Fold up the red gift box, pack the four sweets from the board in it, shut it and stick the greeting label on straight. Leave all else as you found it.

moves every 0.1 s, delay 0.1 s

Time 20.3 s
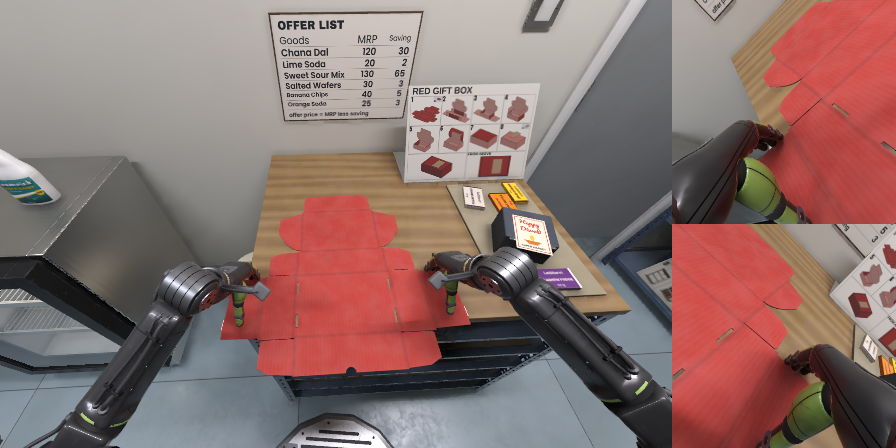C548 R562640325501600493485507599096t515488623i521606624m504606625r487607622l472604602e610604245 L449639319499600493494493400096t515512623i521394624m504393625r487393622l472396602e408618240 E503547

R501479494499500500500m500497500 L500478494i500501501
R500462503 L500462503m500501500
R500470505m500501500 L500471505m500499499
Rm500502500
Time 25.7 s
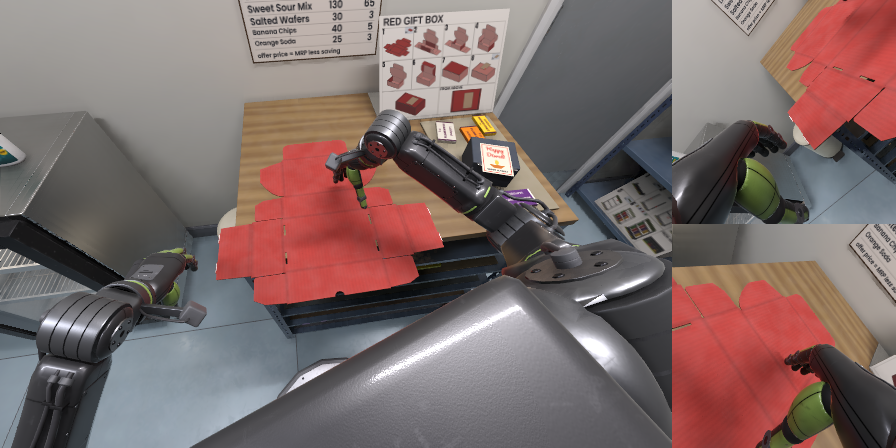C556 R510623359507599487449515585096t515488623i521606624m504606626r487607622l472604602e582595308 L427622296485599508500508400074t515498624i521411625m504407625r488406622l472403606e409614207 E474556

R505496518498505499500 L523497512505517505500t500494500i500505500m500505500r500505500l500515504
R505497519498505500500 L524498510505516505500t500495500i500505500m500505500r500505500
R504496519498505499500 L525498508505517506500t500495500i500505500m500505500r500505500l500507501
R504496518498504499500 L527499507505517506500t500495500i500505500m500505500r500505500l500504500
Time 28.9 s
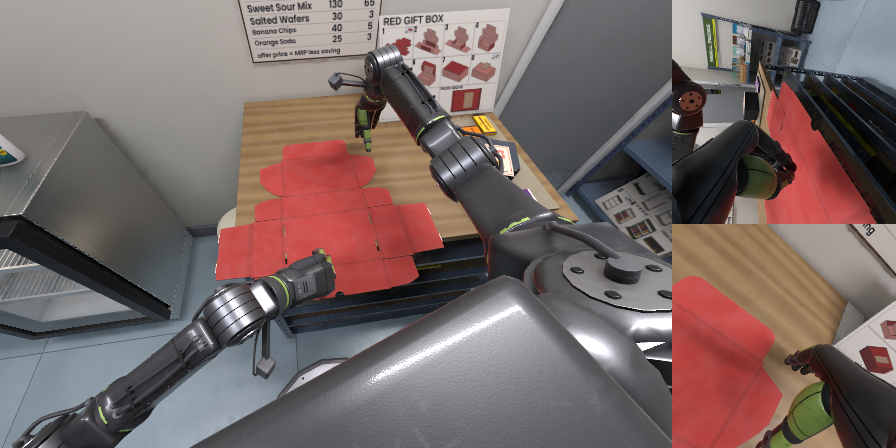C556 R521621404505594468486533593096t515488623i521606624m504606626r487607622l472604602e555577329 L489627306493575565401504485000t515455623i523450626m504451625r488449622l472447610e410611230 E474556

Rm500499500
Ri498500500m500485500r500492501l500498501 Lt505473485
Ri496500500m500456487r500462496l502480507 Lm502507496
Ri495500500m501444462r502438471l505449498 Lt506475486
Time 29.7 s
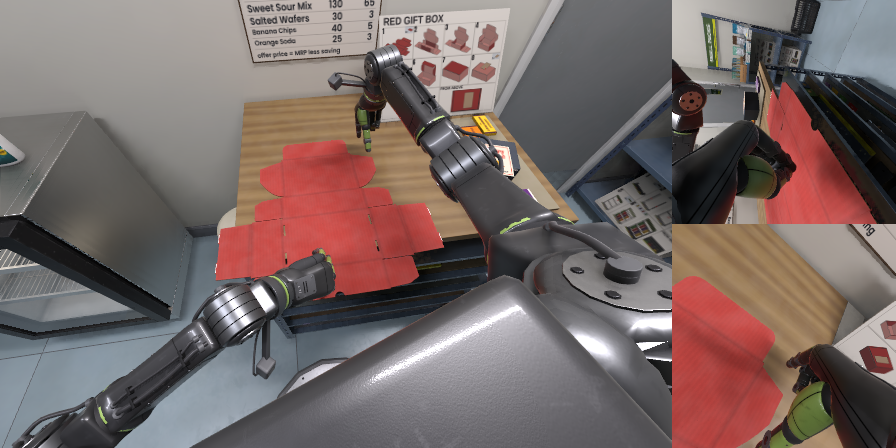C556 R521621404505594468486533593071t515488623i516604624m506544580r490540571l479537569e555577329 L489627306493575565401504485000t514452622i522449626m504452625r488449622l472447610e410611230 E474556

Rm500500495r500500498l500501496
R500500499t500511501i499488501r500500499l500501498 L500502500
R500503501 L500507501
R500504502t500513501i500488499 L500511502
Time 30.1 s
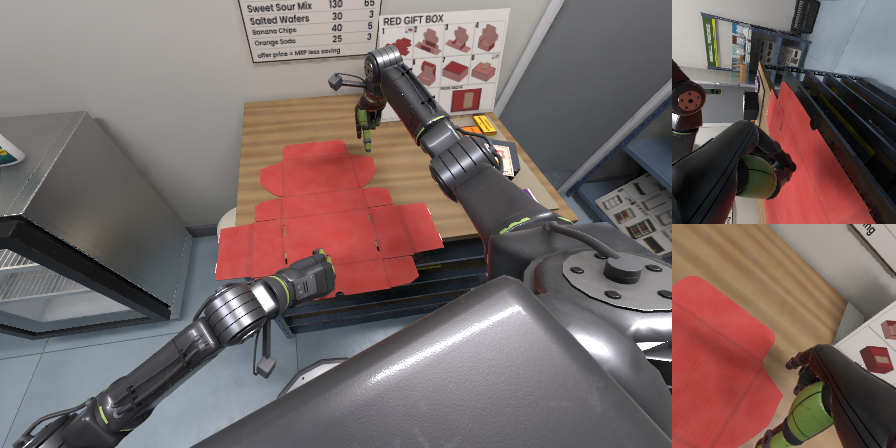C556 R521621404505594468486533593061t515494624i515596626m506544575r490540566l478539560e555577329 L489628306493575565401504485000t514452622i522449626m504452625r488449622l472447610e410611230 E474556

R500505502t500510496i500489489 L500512503
R500505502501499500500t500512489i501487482 L500511503500499500500
R500505501t501512483i501490485 L500511503
R500507500t501509486i501498492 L500511502
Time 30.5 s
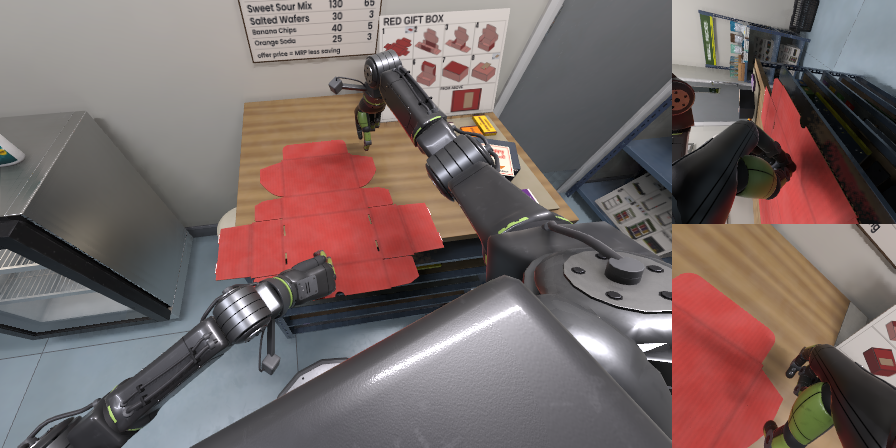C556 R521624406505595468485532593036t516510617i516579611m506544575r490540566l478539560e553577329 L489634308493576565401504484000t514452622i522449626m504452625r488449622l472447610e411612229 E474556

R500510499i500499498 L500511501
R499512499t499501499i500498499m500500499 L500510500
R499514499t500501499i500499500 L499509500
R499515498 L499505499
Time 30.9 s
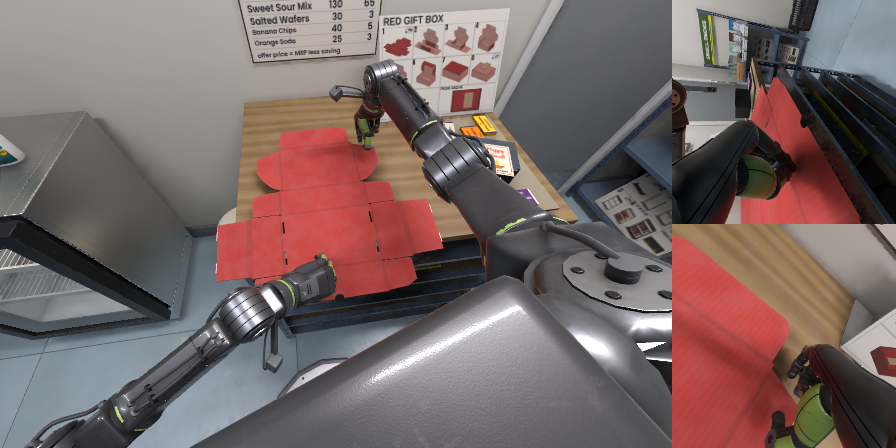C556 R521630407505595468485532593028t516517607i516576607m506544574r490540566l478539560e552577329 L489638309493576565401504484000t514452622i522449626m504452625r488449622l472447610e412612229 E474556

R500515498
R500511495500500500500m500500501 L500502499
R502505489
R503500485t499500500
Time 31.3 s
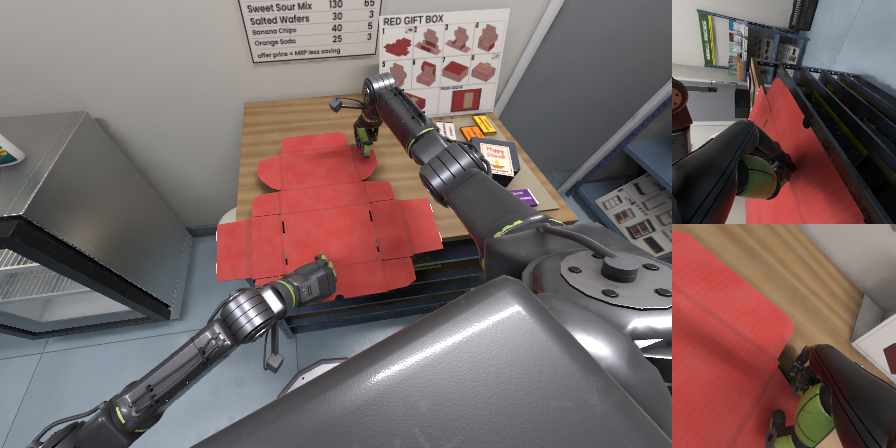C556 R521636405505595468485533593027t517518606i516576607m506544574r490540566l478539560e551580328 L489639309493575565401504484000t514452622i522449626m504452625r488449622l472447610e412612228 E474556

R503499483 L499501499
R502499486t499499500 L499496499
L499487499
Ri500499500m500500499 L498482505
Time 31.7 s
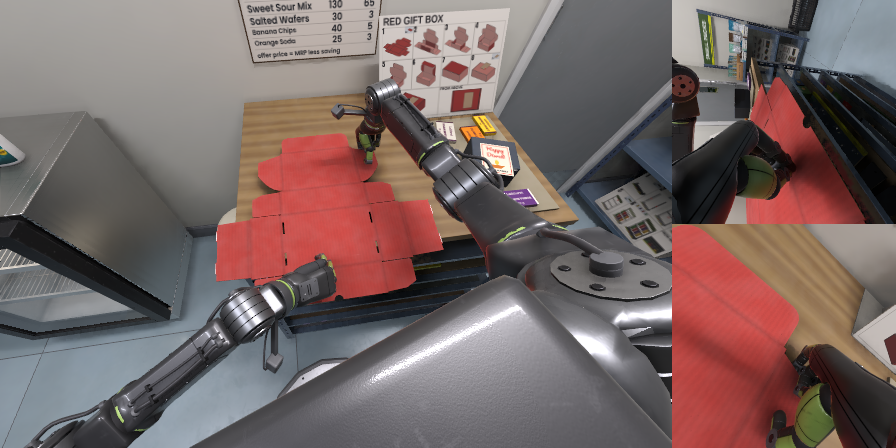C556 R522636400505595468485532593028t516518606i516577607m506544575r490540566l478539560e558585325 L489638309493576565401504484000t514452622i522449626m504452625r488449622l472447610e412612228 E474556

Rt501500500 L497483514
L495489525
Rm500499500 L494495537
L495501535
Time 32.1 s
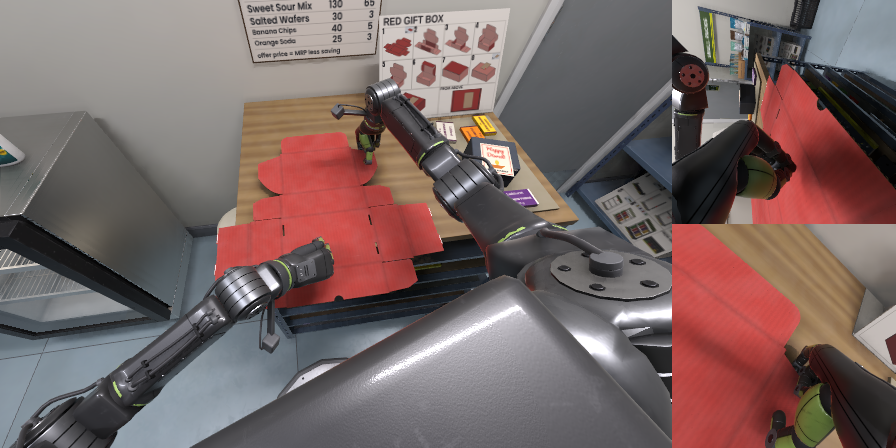C556 R522636400505595468485533593028t516517606i516576607m506544574r490540566l478539560e558585324 L488632318492576565401504484000t514452622i522449626m504452625r488449622l472447610e411610235 E474556

L496506520
L498510506
L499512500
L500510498
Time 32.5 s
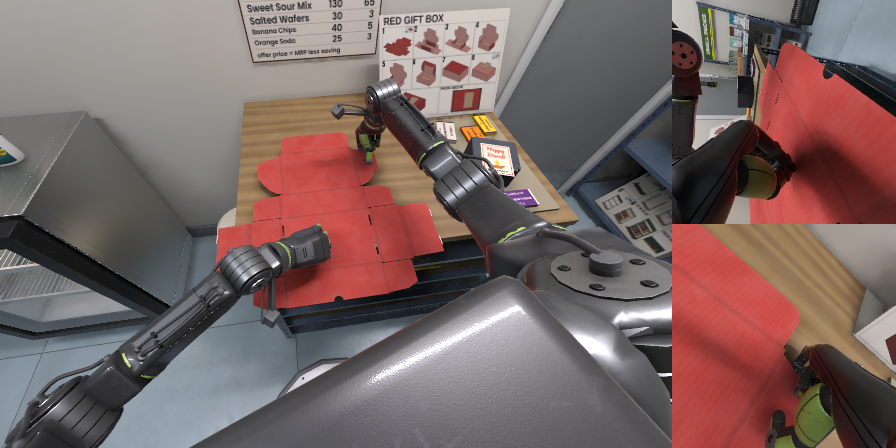C556 R522636399505595468485533593027t516517606i516576607m506543574r490540566l478539560e558585324 L486635326493575565401504484000t514452622i522450626m504452625r488449622l472447610e412607241 E474556

Ri500499500m500501500
hold
Li498518491
Ri500499500
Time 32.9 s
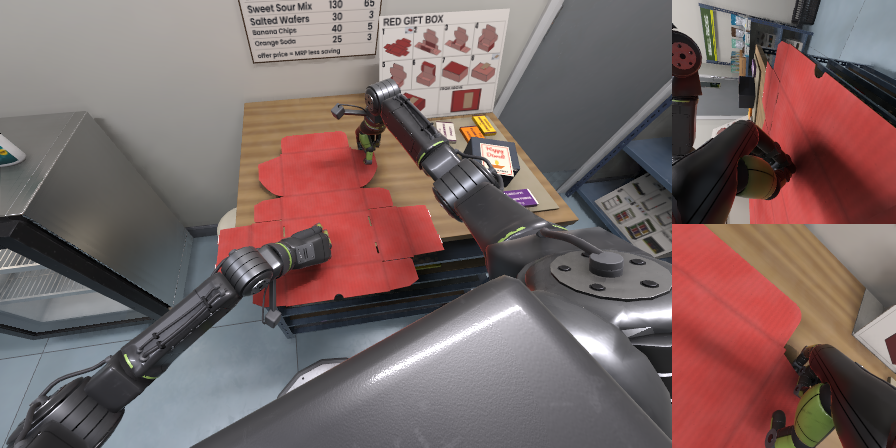C556 R522636400505595468485533593027t516517606i516576608m506544574r490540566l478539560e558585325 L487636327493575566401505485000t513453622i521451625m504452625r488449622l472447610e412607242 E474556

R500491496500499504500 L498509498
R502479492501497511500 L498510498
R505467487501496514500 L498511498
R506460484501496514500m500499500
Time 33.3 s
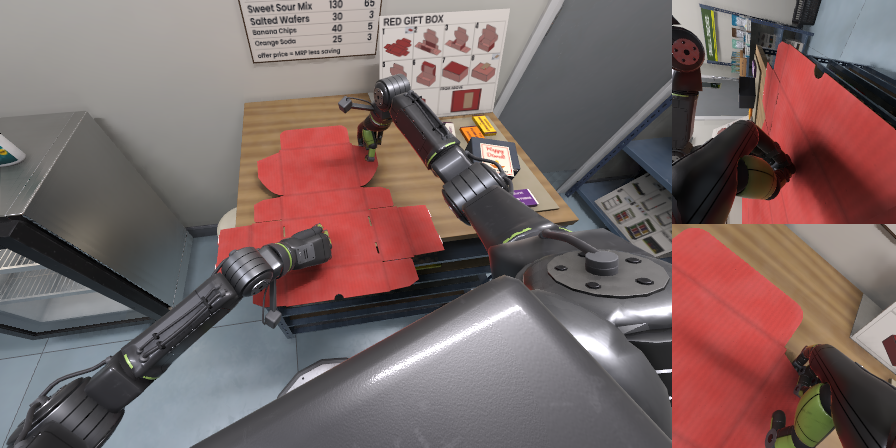C556 R523630398496595469479530593028t516517606i516578608m506544574r490540566l478539560e562586323 L487636327494575566401505485000t513453622i521451625m504451625r488449622l472447610e413607241 E474556

R505458481501495514500e530499491
R506459476501495514500i501496498
R506461471501495515500i501495498
R507464467501494515500i501494498m500500501
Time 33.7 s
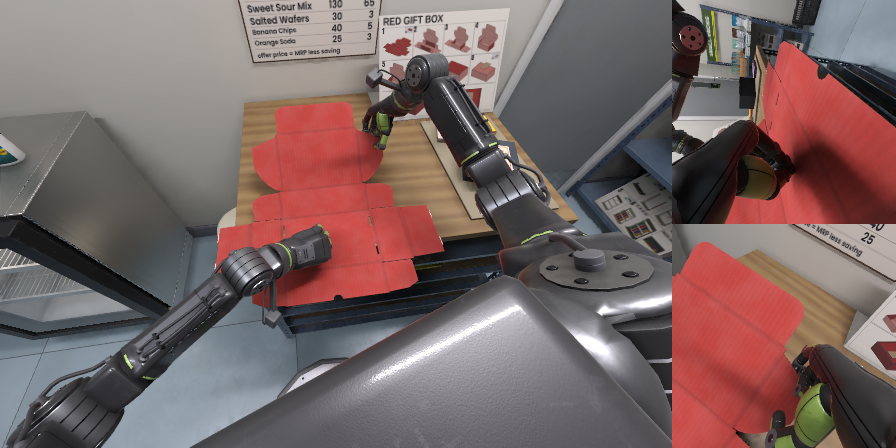C556 R524611389478593470467522592029t516517606i516580609m506543573r490540566l478539560e575586319 L487635327494575566401505485000t513453622i521452625m504451625r488449622l472447610e412607242 E474556

R508469464500494514500i501493497
R508474461500495513500m500501502
R508478458500495511500i501493497
R508483456499496508500
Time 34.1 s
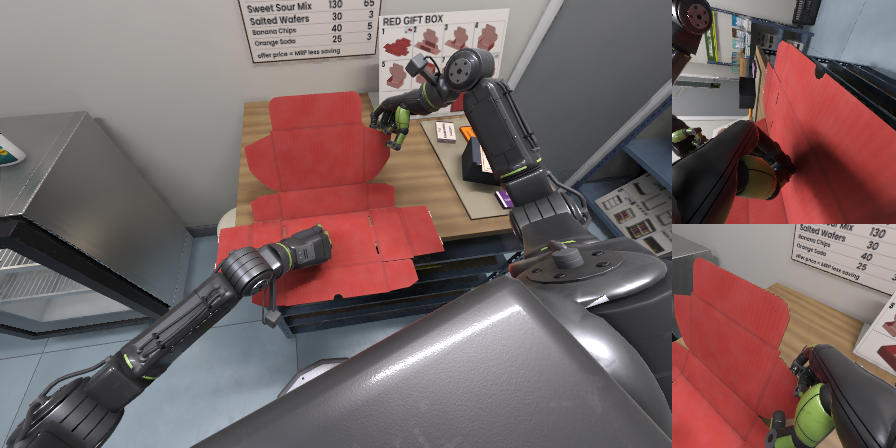C556 R527598373462587470456512589027t516517606i516577608m506543573r490540566l478539560e588589310 L487635327494575566401505485000t513453622i521452625m504451625r488449622l472447610e412607242 E474556

R508487454497498505500m500501502
R507492453495499501500
R506497454494499498500e513506477
R506501455494500497500e510508476
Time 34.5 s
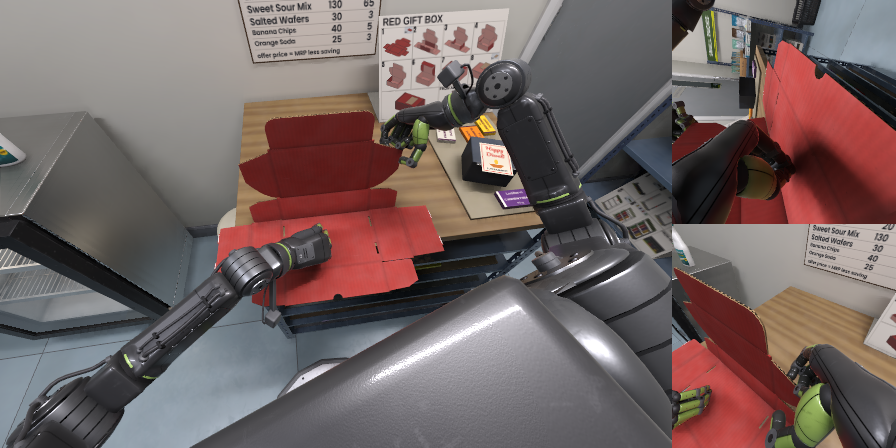C556 R530593352459584465453513587026t516517606i517573606m506544575r490540566l478539560e598591298 L487636327494575566401505485000t513453622i521452625m504451625r488449622l472447610e412607242 E474556

R506505455495500497500i500499500e509510472
R506510455495499498500i500500501m500500499
R506515457495499498500i500501501
R505518461495500497500i500501501
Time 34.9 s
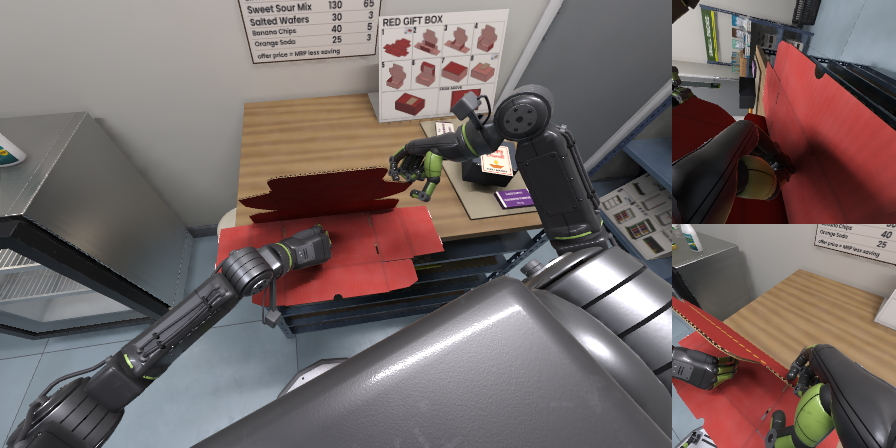C556 R533597332462583459453521586026t516517606i517573607m506544575r490540566l478539560e602596285 L487636327494575566401505485000t513453622i521452625m504451625r488449622l472447610e412607242 E474556

R504520466496500497500i500501501
R504522469496499498500i500501500
R502517478
R500507490i499501500
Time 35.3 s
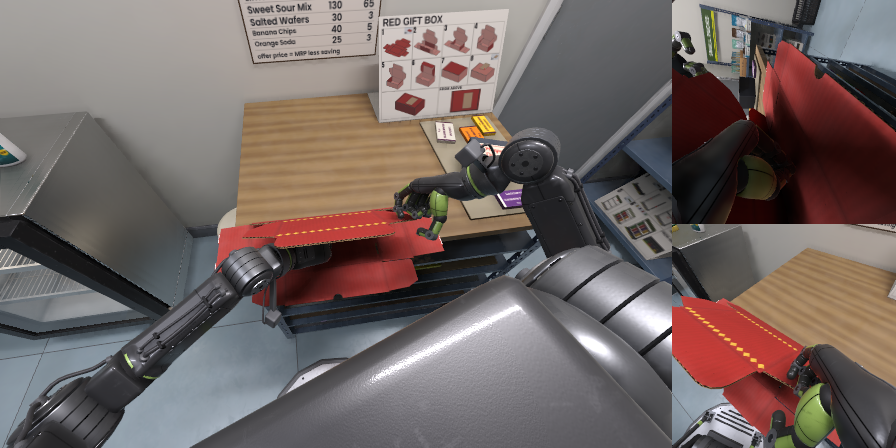C556 R536606317464582455454527585027t516517606i517576607m506544575r490540566l478539560e602601270 L487636327494574566401505485000t513453622i521451625m504451625r488449622l472447610e412607242 E474556

R498495506 L497511499
R495483524501500501500
R493476537503500502500
R493476541504500502500i500500501
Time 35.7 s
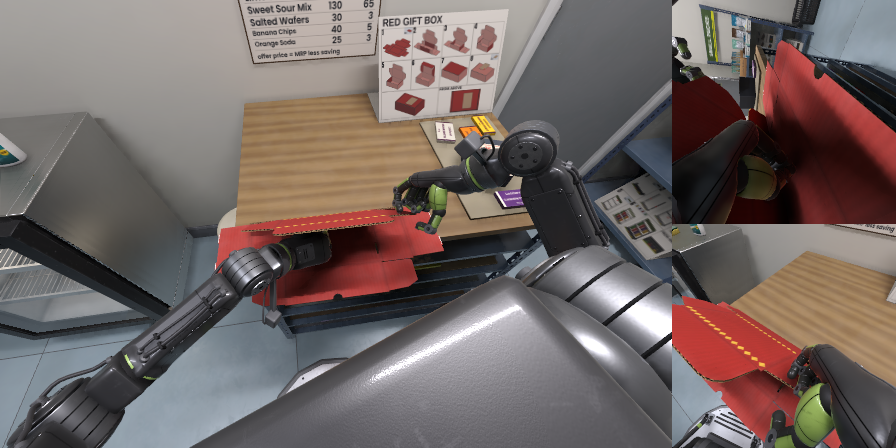C556 R535602323463582456454525585027t516517606i516576607m506544575r490540566l478539560e603600273 L487636327494574567401505485000t513453622i521451625m504451625r488449622l472447610e412608242 E474556

R493480543504500502500e496486538
R492485544505500502500 Le503504497
R492490545505500503500
R492494545505500503500i500499500
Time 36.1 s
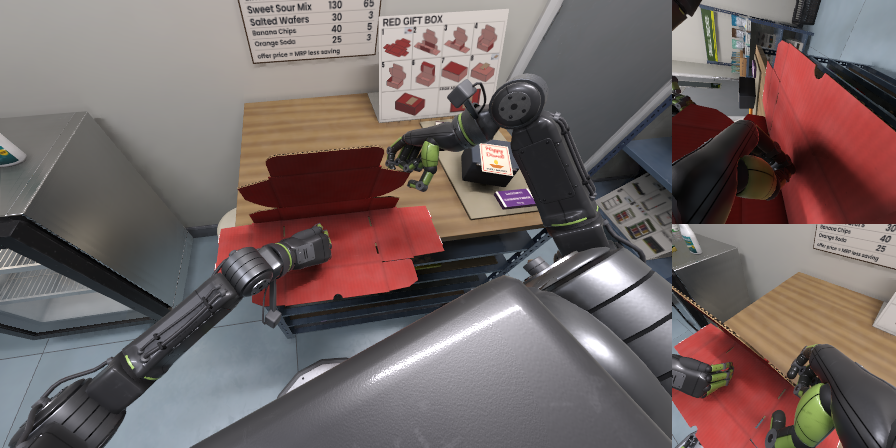C556 R532594342461583461453518586028t516517606i516577608m506544575r490540566l478539560e602593290 L487636327494574567401505485000t513453621i521451625m504451625r488449622l472447610e412608242 E474556

R492499545505501502500
R492505545504501501500i500500499
R491510546503501500500
R491514545502502497500
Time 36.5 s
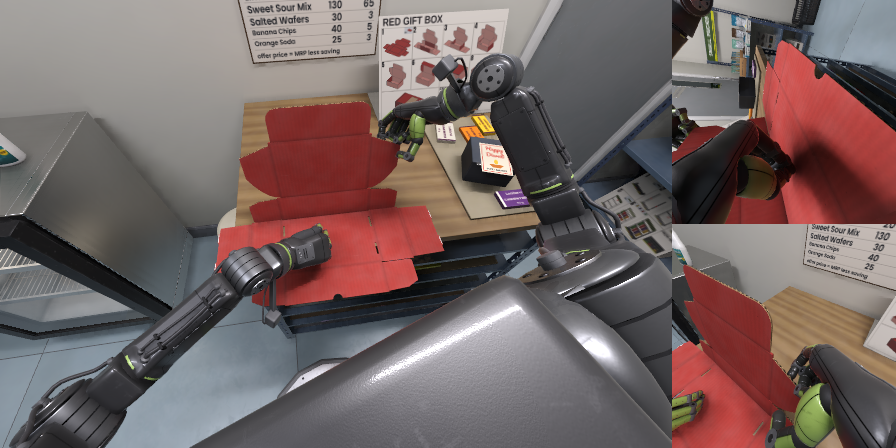C556 R529594363459584466453512587027t516517606i516576608m506544574r490540566l478539560e597589302 L487636327494574566401505485000t513452621i521451625m504451625r488449622l472447610e413608242 E474556

R494512543501503494500m500499501 L497504499
R501504542501504492500 L496493500
R509499532504503492500 L495482501498500501500
R514499512508501494500 L495475501496501500500t506475486
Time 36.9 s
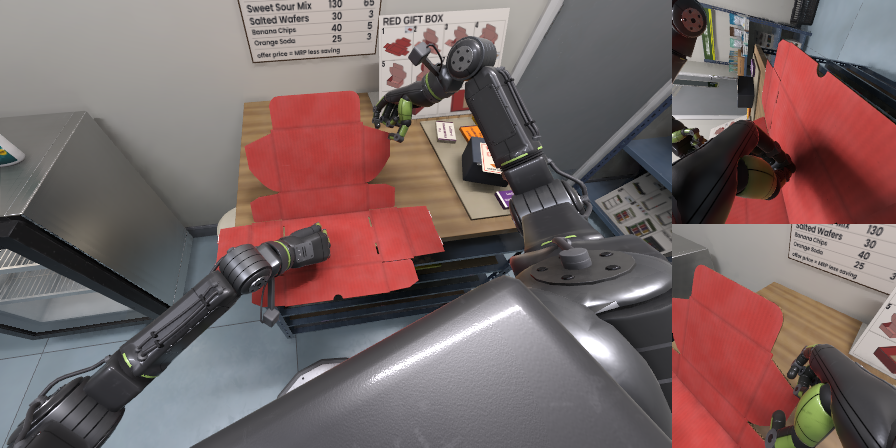C556 R529598381465588468457515589027t516517606i516576607m506543575r490540566l478539560e588585312 L486634327493576565401504485000t513452621i521450625m504451625r488449622l472447610e412607241 E474556

R516503491513500496500m500501500 L494478500493501499500
R516508477517498496500e529512466 L492483501492500499500
R515511470518497497500e530514458 L491488502491500499500
R514512469518497498500e527515454 L491489504490500498500
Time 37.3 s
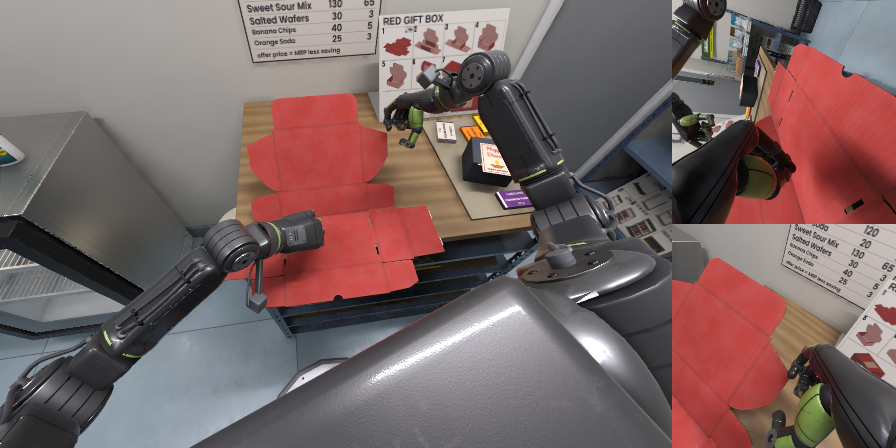C556 R536601377472595487456499590027t516517606i516576607m506544575r490540566l478539560e595586306 L483626327494582557401503485000t514452621i521450625m504451625r488449622l472447610e409602247 E474556

R514513470517497497500e520517452 L491489504490500498500
R514514469517496497500 L491490504490501499500
R511510476513497498500 L493492503493501499500
R506505488 L496496500497500499500
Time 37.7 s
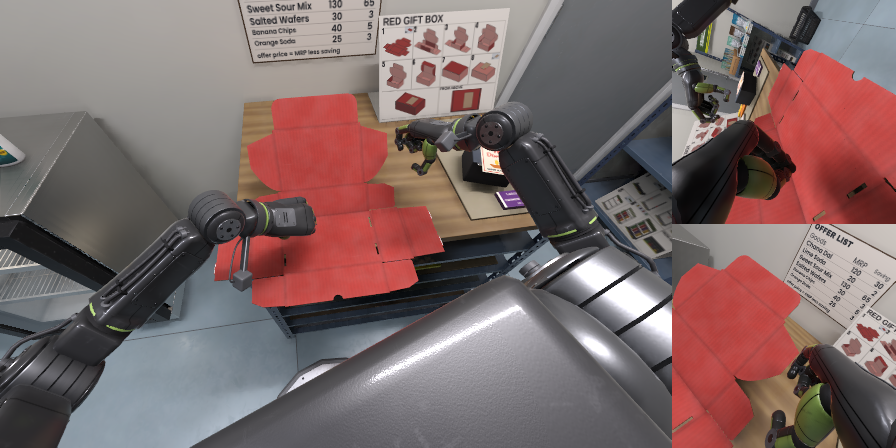C556 R542607366475596511451477584027t516517606i516576607m506544575r490540566l478539560e604594284 L479622329497590544401503486000t514452621i521450625m504451625r488449622l472447610e407596253 E474556

hold
hold
L500499499
hold
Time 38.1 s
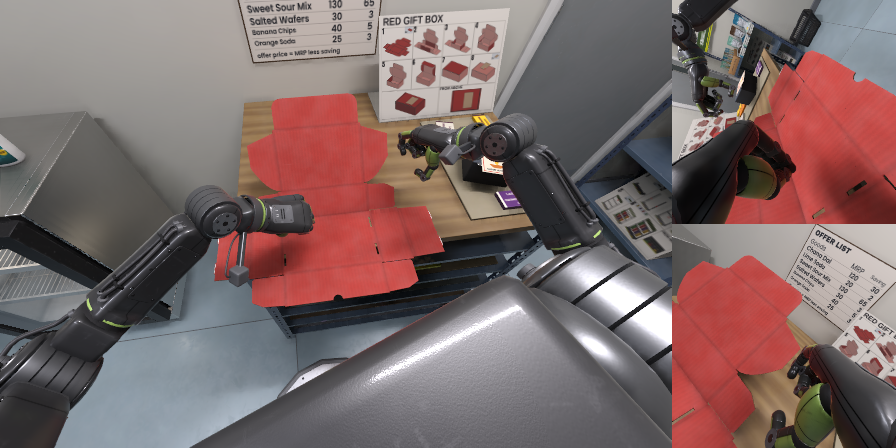C556 R543607365475596513451476584027t516517606i516576607m506544575r490540566l478539560e605596279 L479622329497590542401504485000t514452621i521450625m504451625r488449622l472447610e407595254 E474556

L500498498500500500500
L500498498
L500498498
hold
hold
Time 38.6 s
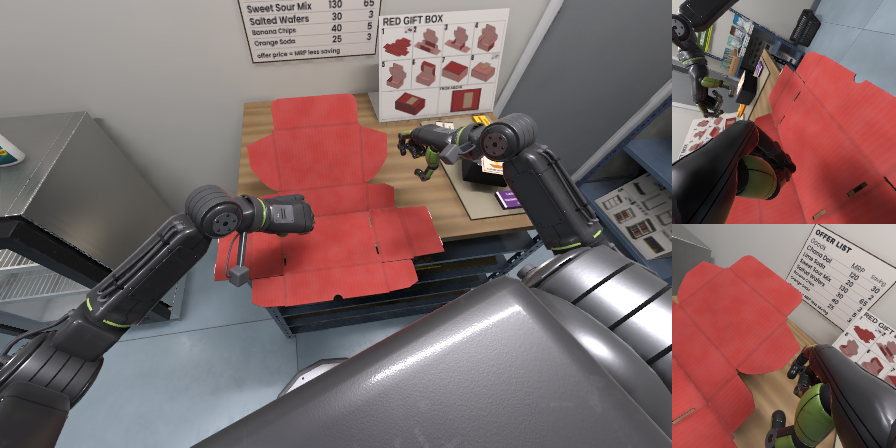C556 R543607365475596513451476584027t516517606i516576607m506544575r490540566l478539560e605595279 L479621329497591542401504485000t514452621i521450625m504451625r488449622l472447610e407595254 E474556

B500500499
B495498490
B488496474
R502498497501500500500 B480494458
B474493446
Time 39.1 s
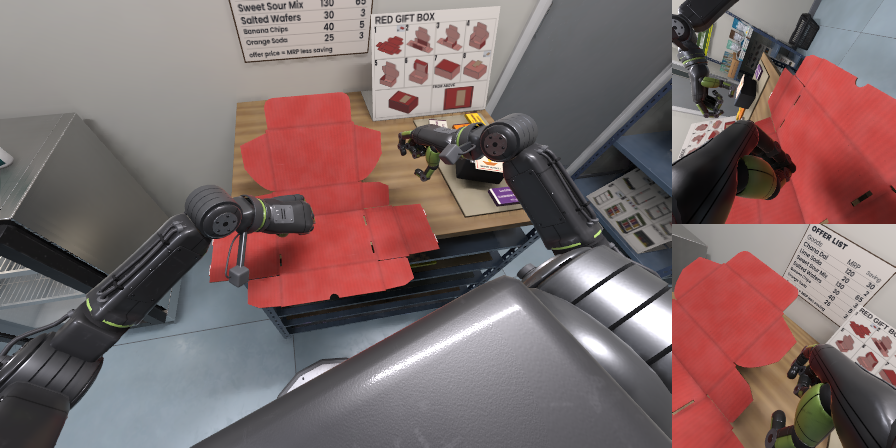C556 R544608364476596513451477584027t516517606i516576607m506544575r490540566l478539560e606595278 L480621328497591542401504485000t514452621i521450625m504451625r488449622l472447610e409595253 E474556

B470492438
B470492438
B473492444
B479494456
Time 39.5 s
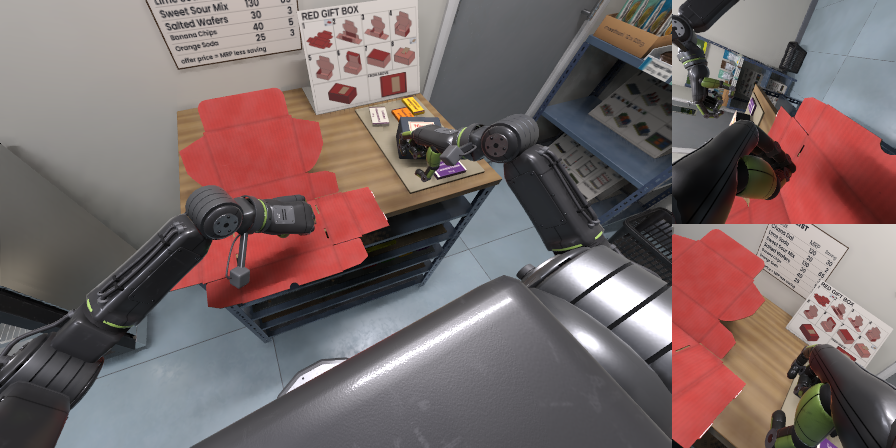C556 R543607364475596514451475584027t516517606i516576607m506544575r490540566l478539560e604596279 L479621328497590542401503485000t514452621i521450625m504451625r488449622l472447610e407595254 E474556

B486496470
B494499487
hold
hold
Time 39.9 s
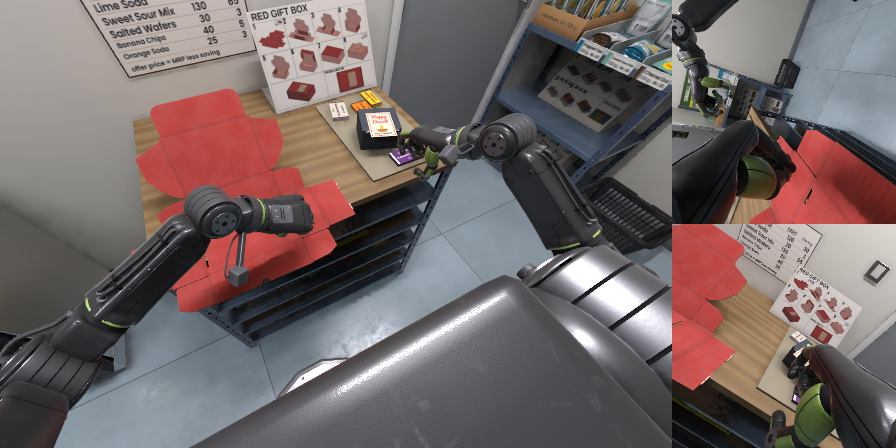C556 R542607365475596514451475583027t516517606i516576607m506544575r490540566l478539560e603596280 L478621329497590543401503485000t514452621i521450625m504451625r488449622l472447610e406595255 E474556

hold
hold
hold
hold
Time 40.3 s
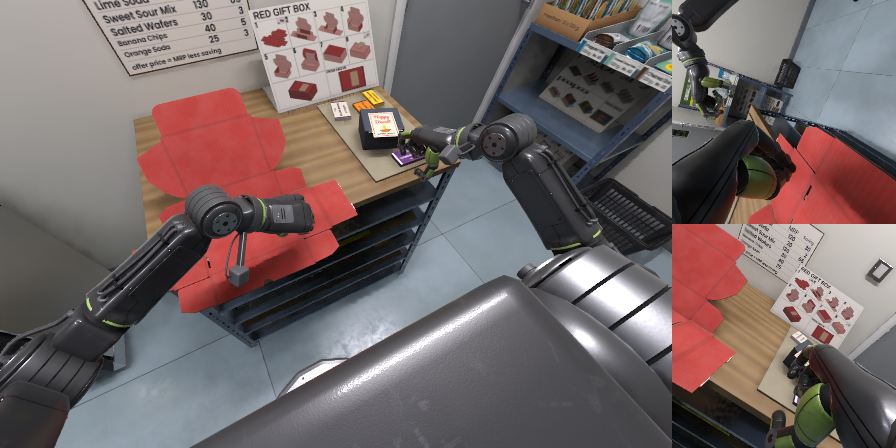C556 R543608365476596514451476584027t516517606i516576607m506544575r490540566l478539560e605595279 L479621329497591542401504485000t514452621i521450625m504451625r488449622l472447610e408595254 E474556

hold
hold
hold
E502500
